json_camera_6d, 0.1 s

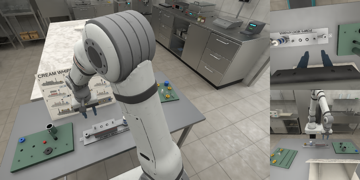R -233 126 679, 1 73 68, -93 26 -26, 38. Base. Camera 715, 0 -73 -68
{"arm": {"position": [-0.233, 0.126, 0.679], "rotation": [0.368, 0.635, -0.679, -0.930, 0.255, -0.265], "gripper": 0.038}, "base": [0.000, 0.000, 0.000]}

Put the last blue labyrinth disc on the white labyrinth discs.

{"arm": {"position": [-0.288, 0.140, 0.678], "rotation": [0.368, 0.636, -0.678, -0.930, 0.250, -0.269], "gripper": 0.038}, "base": [0.000, 0.000, 0.000]}
